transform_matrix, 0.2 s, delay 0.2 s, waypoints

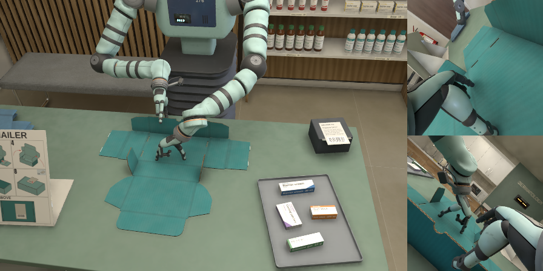R 425 -55 88, 48 14 -87, 87 5 49, 55, tips 15 -7 103, 12 86 105, 6 37 62. L 549 -8 11, 9 0 -100, -17 99 -1, 61, tips 12 11 102, 13 -87 105, 5 -37 62. Base. Camera 1462 311 967, -73 -15 -67, -17 98 -4
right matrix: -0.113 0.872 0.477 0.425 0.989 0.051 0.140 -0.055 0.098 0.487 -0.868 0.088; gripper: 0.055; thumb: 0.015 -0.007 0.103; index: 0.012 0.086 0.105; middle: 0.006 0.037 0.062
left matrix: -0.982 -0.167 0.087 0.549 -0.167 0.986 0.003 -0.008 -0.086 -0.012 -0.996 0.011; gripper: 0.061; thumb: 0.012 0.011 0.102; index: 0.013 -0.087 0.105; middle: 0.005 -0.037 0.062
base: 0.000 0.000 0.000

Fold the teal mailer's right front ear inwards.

right matrix: -0.192 0.764 0.616 0.401 0.981 0.136 0.137 -0.143 0.021 0.631 -0.776 0.095; gripper: 0.059; thumb: 0.013 -0.011 0.103; index: 0.013 0.089 0.103; middle: 0.006 0.037 0.063
left matrix: -0.982 -0.168 0.089 0.548 -0.168 0.986 0.008 -0.007 -0.089 -0.007 -0.996 -0.002; gripper: 0.045; thumb: 0.017 0.004 0.104; index: 0.017 -0.074 0.108; middle: 0.006 -0.037 0.063
base: 0.000 0.000 -0.001
